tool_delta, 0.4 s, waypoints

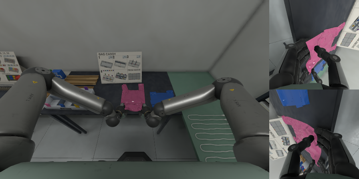R 68 647 356, -13 71 69, 0 69 -72, 0, tips 0 -8 145, 23 10 146, 0 8 146, -23 10 146. L -85 641 357, 14 71 69, 0 -70 72, 0, tips 0 9 145, 23 -13 147, 0 -8 146, -23 -10 147. Base. Head 0 49. Camera 1431, 0 75 66, 100 0 0

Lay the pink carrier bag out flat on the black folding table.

R500511500502500500500t500501500i500508502m500496499r500500500 L500489500498500500500t500499500i500501500m500501499r500500500 B500500500
